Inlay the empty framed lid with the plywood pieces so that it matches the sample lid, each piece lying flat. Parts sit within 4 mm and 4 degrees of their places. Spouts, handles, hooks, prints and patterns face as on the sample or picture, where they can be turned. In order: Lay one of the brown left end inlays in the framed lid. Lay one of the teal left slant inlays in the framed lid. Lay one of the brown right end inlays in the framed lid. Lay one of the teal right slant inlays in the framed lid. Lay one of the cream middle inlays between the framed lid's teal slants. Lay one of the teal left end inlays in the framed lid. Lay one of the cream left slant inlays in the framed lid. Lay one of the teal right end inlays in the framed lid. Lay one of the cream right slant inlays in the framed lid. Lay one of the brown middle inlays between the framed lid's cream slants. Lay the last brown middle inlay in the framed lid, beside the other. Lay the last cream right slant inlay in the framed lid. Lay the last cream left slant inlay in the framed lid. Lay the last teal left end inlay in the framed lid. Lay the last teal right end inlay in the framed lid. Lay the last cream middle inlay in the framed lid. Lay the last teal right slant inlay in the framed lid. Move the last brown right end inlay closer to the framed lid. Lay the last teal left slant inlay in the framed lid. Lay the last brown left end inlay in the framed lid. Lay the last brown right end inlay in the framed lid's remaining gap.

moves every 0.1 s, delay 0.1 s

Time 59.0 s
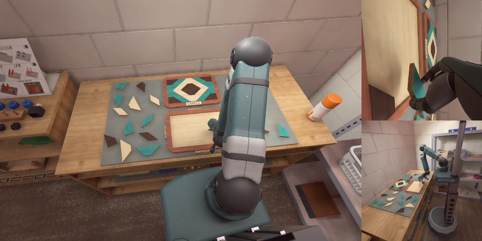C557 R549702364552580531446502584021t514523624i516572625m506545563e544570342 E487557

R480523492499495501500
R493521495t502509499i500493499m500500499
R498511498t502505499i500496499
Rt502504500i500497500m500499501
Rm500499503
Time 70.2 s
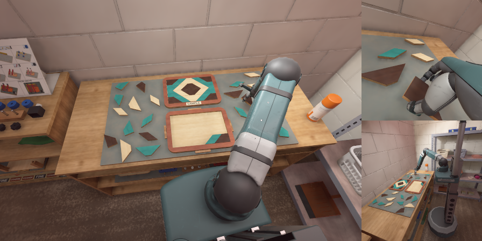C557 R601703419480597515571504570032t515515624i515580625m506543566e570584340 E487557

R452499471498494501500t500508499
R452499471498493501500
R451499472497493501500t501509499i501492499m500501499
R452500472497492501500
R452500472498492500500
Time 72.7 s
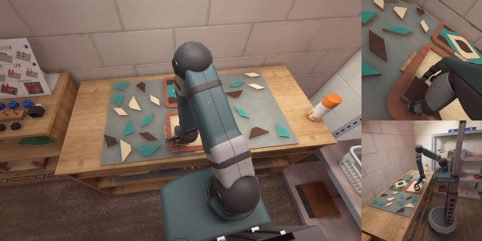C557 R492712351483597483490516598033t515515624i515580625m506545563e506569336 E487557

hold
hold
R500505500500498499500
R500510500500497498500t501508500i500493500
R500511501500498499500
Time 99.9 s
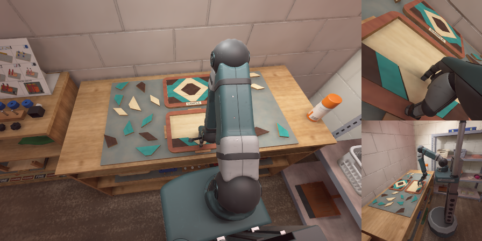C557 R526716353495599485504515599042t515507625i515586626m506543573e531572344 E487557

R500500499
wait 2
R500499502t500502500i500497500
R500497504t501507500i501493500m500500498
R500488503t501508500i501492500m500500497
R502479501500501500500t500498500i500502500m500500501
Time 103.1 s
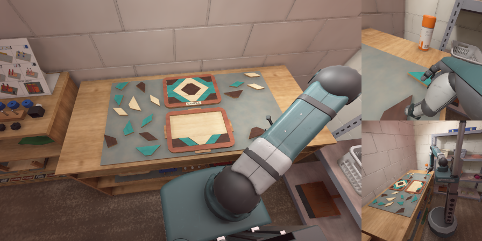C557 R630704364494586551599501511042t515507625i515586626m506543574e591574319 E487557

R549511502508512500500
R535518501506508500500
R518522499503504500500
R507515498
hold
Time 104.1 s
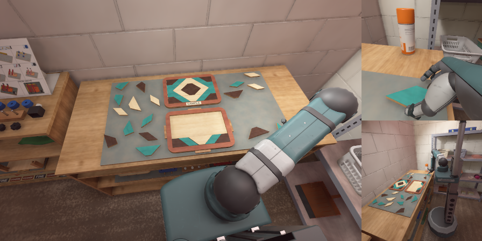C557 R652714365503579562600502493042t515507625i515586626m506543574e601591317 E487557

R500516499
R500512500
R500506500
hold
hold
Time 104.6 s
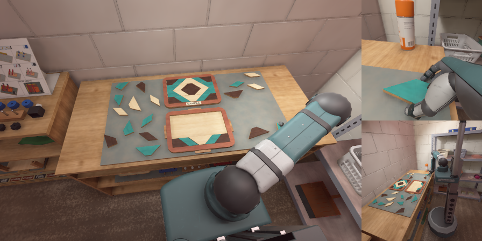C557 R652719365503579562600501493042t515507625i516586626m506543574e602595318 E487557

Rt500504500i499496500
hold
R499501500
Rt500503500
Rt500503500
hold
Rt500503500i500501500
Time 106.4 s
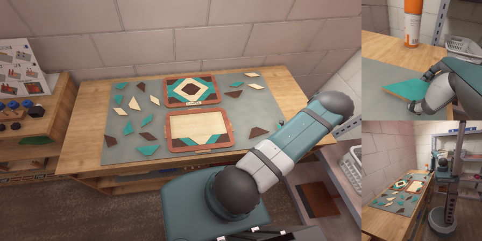C557 R652719365499585553600501500031t515516625i516581625m506543567e601593317 E487557

R500500502494495500500m500500497
R500500503489490500500t500507499i500493500
R501500503487488499500m500501498
R500500504487487498500
R500500505488486498500
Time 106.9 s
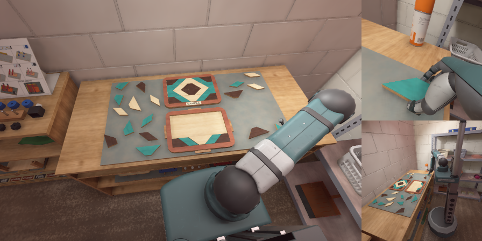C557 R652719365494592539599501514032t516515624i515581625m506544563e600590318 E487557

R500500504488486498500t499508499i501492499
R500500503489486497500t499509499i501491499
R499500503489486496500i501490499
R499500503490485496500m500501500
R499500503490485496500i501491500
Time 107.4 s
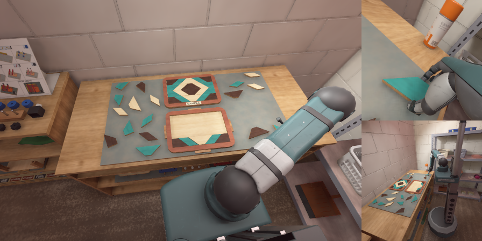C557 R652719365492598518593501537032t516516624i515581625m506544563e599589318 E487557

R499500503491485495500
R499500502491485495500
R498501502492485494500
R498501502492485494500
R498501502492485494500
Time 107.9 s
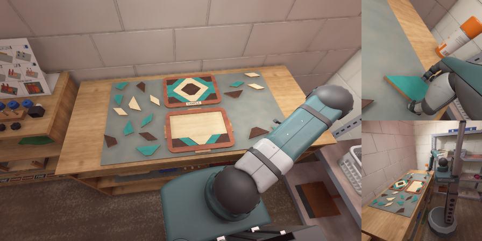C557 R652719366499600500579501561032t515516624i515582626m506545563e598589319 E487557

R498501502493486493500
R497501501493486492500
R497501501493485492500
R497501501493485492500
R497501501494486491500
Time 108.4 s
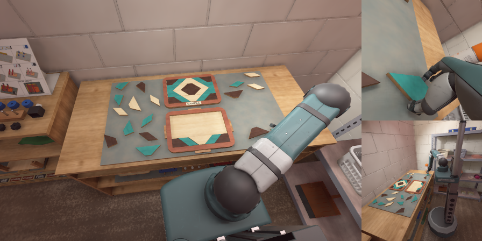C557 R652719366517598487557501582032t515516624i515582626m506545563e597589321 E487557

R497502501495486490500
R498502500495486490500
R498502499495487489500
R497502500495487488500
R497502500495487488500
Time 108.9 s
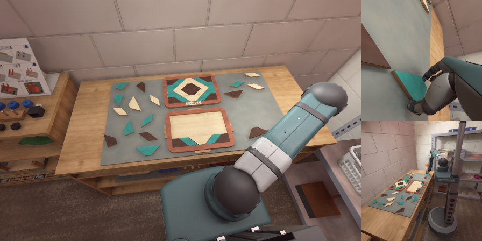C557 R651719366537592485537501593032t515516624i514582626m506545563e596589322 E487557

R497500499496489488500
R498491499498493493500
R499479500
R500466500t499509499i501490499
R497459500
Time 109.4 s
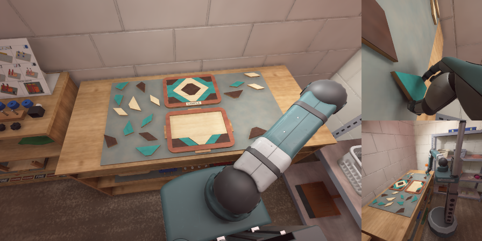C557 R651713366553584487522502598032t515516624i515582626m506545563e594583321 E487557

R480464501500499502500
R462475502499498505500
R452485503499497506500t501508499i501491499
R448491504499496507500i501492499
R447495504498496507500
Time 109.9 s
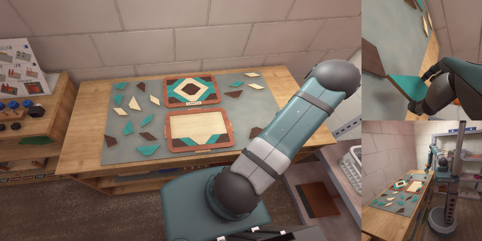C557 R637699367549587488518503598032t514516624i515581625m506545563e586569320 E487557

R447496504498496507500t501507499
R446498505498495507500
R446499505498495507500
R446500505497494507500t502509499
R446501505497494506500
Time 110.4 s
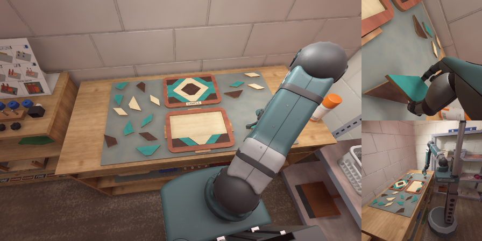C557 R608697369538592489509508599033t514515624i516581625m506545563e573561324 E487557

R446502506497493506500
R445504505497493506500
R445506505496493506500
R446508506496492505500
R450514505496493505500
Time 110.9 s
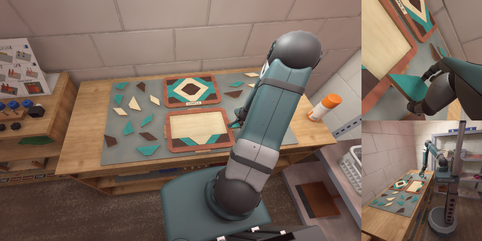C557 R576699371529595487493515599033t515515624i516581625m506545563e557559330 E487557

R458521504497494504500
R474526503498496502500
R489527502
R497518501
hold
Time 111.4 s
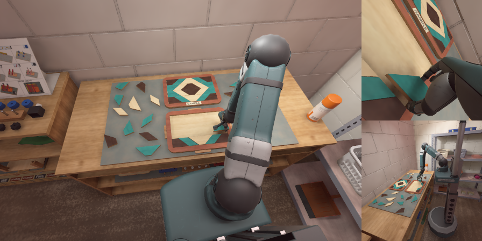C557 R562711372526595485485519597033t515515624i516581625m506545563e552568339 E487557

hold
hold
hold
hold
R500505499500501500500
R500509499
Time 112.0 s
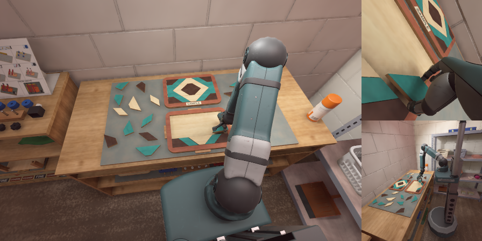C557 R561712373526595485485519597033t515515624i516581625m506545563e552568339 E487557

R501509499
R501508500
R500504500
hold
hold
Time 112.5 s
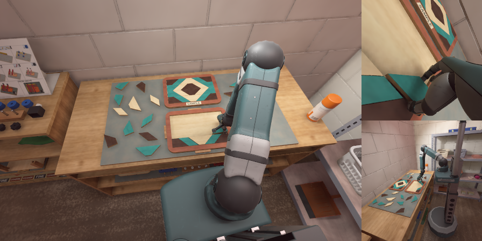C557 R562716372526595485486519597033t515515624i516581625m506545563e553572341 E487557

hold
Rt502509499i499493500
Rt501504500i500496500
Rt499500500i501500500
Rt499497500i501502500
Rt499496500i500504500
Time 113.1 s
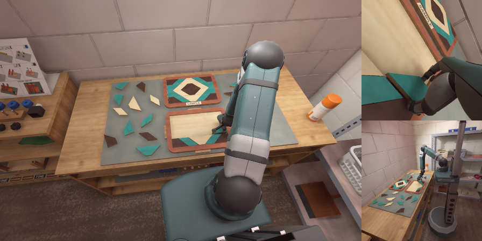C557 R562716372526595485486519597034t515514624i516582625m506545563e553572341 E487557

Rt500493500i500505500m500499503
Ri499506500m500499506
Rt500496500
Rt500499500i499504500m500500506
R500501499m500500505
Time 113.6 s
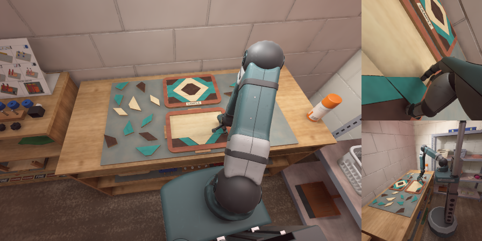C557 R562716372526595485486519597043t515508624i515587625m506544568e553572341 E487557

R501500497i500503500m500499505
R502500496
R502501495
R501501496i500499500
hold
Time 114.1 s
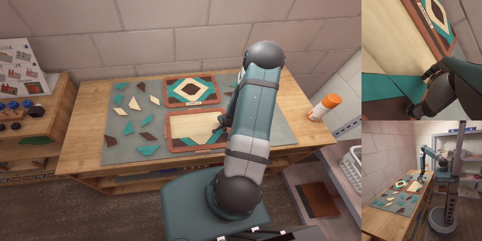C557 R562716371526595486486519597044t515508624i515591625m506543574e553572341 E487557

Ri500496500
Ri501496500
R501500499i501496500
R501500500t500503500i501494500
R500499503t500504500
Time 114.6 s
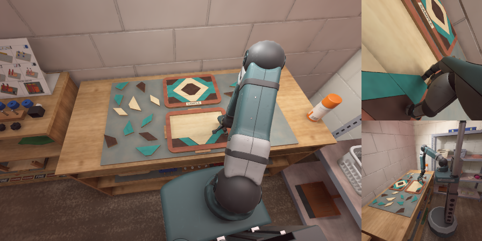C557 R562716370526595485486519597042t515508624i515588625m506543574e553572341 E487557

R500493503t501508500i501492501m500500497
R500483501t501510499i501491500
R491477504501497499500t500499500i499499500m500500501
R476478511503492499500i499501500
R464484518505489498500
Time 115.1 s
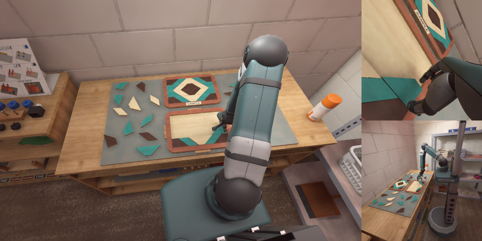C557 R557707374528595489480517597034t515513624i515581625m506543573e548564338 E487557

R457489522506487498500
R453493523506487499500
R452495522506487499500
R452497522507487499500
R451498522507487500500
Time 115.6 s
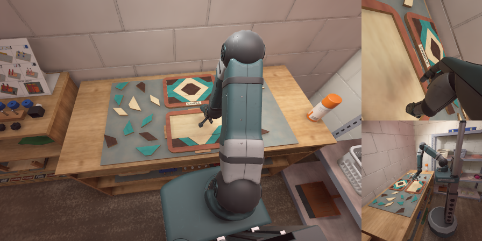C557 R536703385531595505460508591037t515511624i515583626m506543574e536564338 E487557

R451498523507488500500
R452498523507489500500
R452499522507489501500
R452500522507490501500
R452501522507490501500
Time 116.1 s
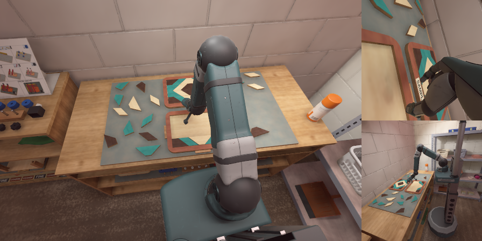C557 R511702398528593524441497581037t515511624i515583626m506543574e522568340 E487557

R452502522507491501500
R453502522507491501500
R453503522507492501500
R453504522506492502500
R453504522507493502500
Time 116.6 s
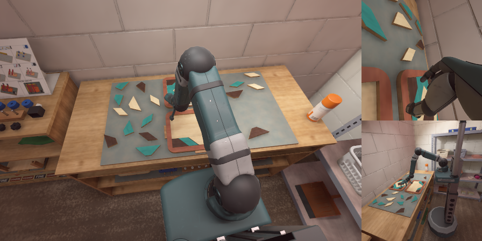C557 R483704413521589540428486568037t515511624i515583626m506543574e507578342 E487557

R453506522507493502500
R453508522507493502500
R460511519506494501500
R471515514504496501500
R483514508503498501500
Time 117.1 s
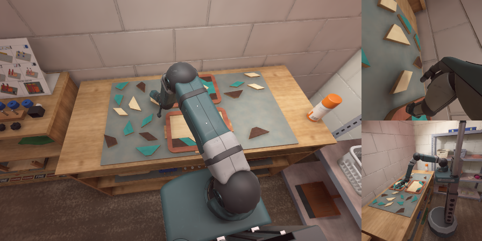C557 R461709425514584552421478557037t515511624i515583626m506543574e498593344 E487557

R493507502
hold
hold
R500500500
R500504500
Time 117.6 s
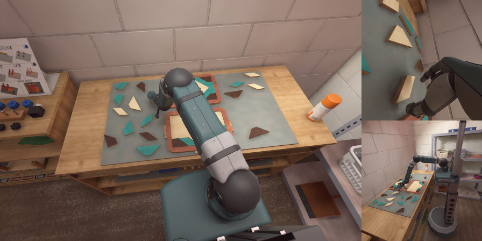C557 R459711425513584553421477556037t515511624i515583626m506543574e497595344 E487557

R501509500
R501512500
R500513499
R497511498499500501500
R492504496
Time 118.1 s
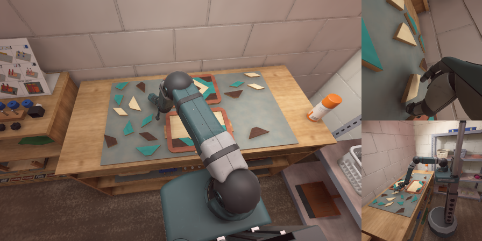C557 R459716425513584553421477556037t515511624i515583626m506543574e497600345 E487557

R488501494498499501500
R486499493497499502500
R484499493497499502500
R483500494497499502500
R483500496497499502500
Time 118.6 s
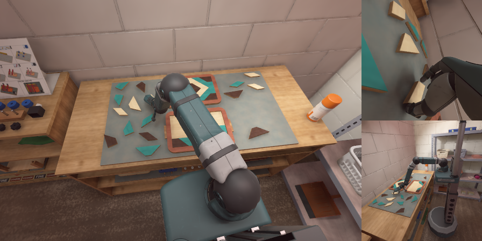C557 R451717421509587549421477556037t515511624i515583626m506543574e493600343 E487557

R483500498498499502500
R483500499498499502500
R482499501498499502500
R482499502498500502500
R482499504498500502500
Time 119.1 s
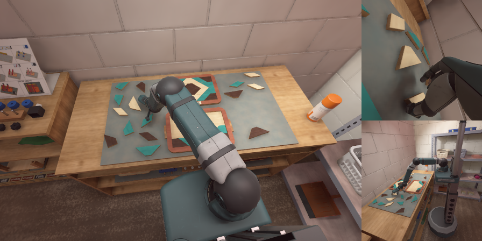C557 R442717421506589546421476556037t515510624i515583626m506543574e490602342 E487557

R483500505498499501500
R484500506
R487494505499500501500
R494486502
R501481502502498498500
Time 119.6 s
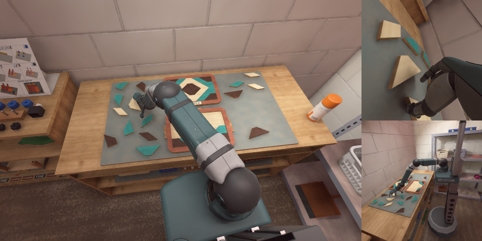C557 R434714424504590543421477557037t515510624i515583626m506543574e488604340 E487557

R506483504505495493500
R509488506506493490500
R510493507507492489500
R511498507508492488500
R511500508508491488500
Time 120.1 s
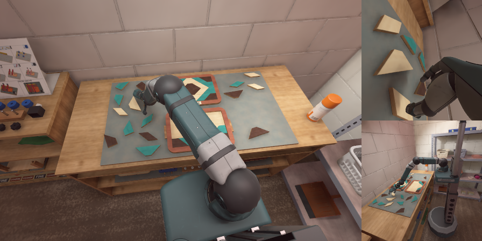C557 R439708427512584553412484545037t515510624i515583626m506543574e489599340 E487557

R511502508507492488500
R511505508507492488500
R510509507506493489500
R509515505505494492500
R506514503504496495500
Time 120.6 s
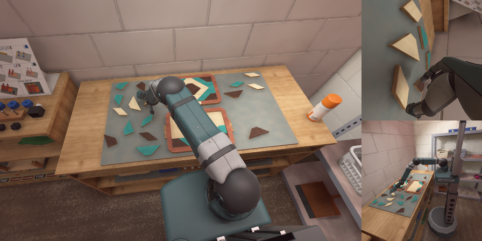C557 R444711431520573565405499530037t515510624i515583626m506543574e491602342 E487557

hold
hold
R500500500500500500500
hold
R500504499498501500500
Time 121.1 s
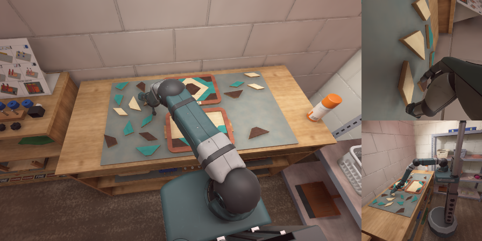C557 R445714432521571568404501528037t515510624i515583626m506543574e491605343 E487557

R499510496494503501500
R498513496494503502500
R499513498
R500509499
R500504499
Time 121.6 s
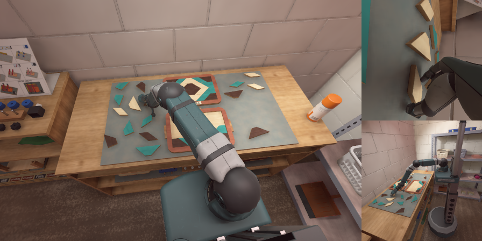C557 R445719430522575562405502531037t515510624i515583626m506543574e491609343 E487557

hold
hold
Rt500512500i501489500
Rt500513500i501488500
Rt500503500i501495500
Rt501505499i501494499m500500499
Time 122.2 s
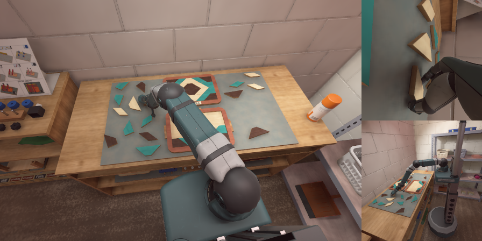C557 R445720430521575563405501531024t515520625i515576626m506543574e491610343 E487557

Rt501508498i502490498m500500497
Rt501512498i502488498
Rm500500497
Ri501490498m500500497
R501495500i501489498m500500497
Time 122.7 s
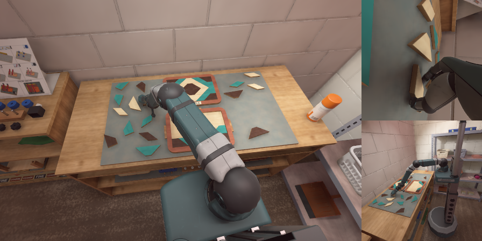C557 R445720430521575563405501531020t516523624i515573625m506543571e491610343 E487557

R501485500t500508499m500500497
R504474498t500507499i501492499m500500497
R511468493499501499500t500504500i501495500m500500497
R523471486499501498500t500503500i500497500
R536480479499502498500t500504499i500495499m500501498
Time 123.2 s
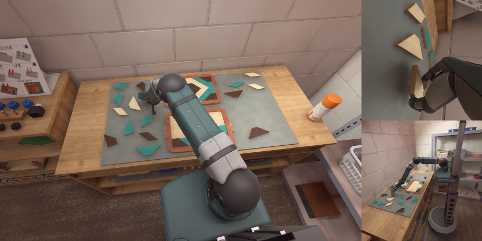C557 R450707427523575562405503531021t515522624i515572625m506543566e493594341 E487557

R545489474499503497500t500506499i500494499
R548493473499503497500t500507499i501493499
R548495473499503497500t500509499i501492499m500501499
R548497473499504497500t500509498i501491498m500501498
R549498473499504497500t500510498
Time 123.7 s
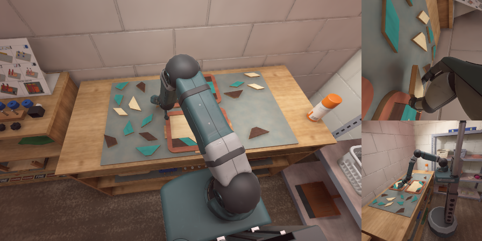C557 R472703413529575560407507536021t515523624i515572625m506545564e500581340 E487557

R549499473499504497500t501509498
R549500473498505497500
R548500473498505497500
R548500473499506497500
R549501473499506497500
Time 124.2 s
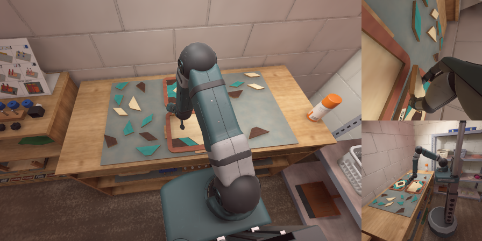C557 R500703396539574555412513545021t516523624i515572625m506545563e512571340 E487557

R549502473498507497500
R549503473498507497500
R548504473498508497500
R548505473498509497500
R548506473498509498500
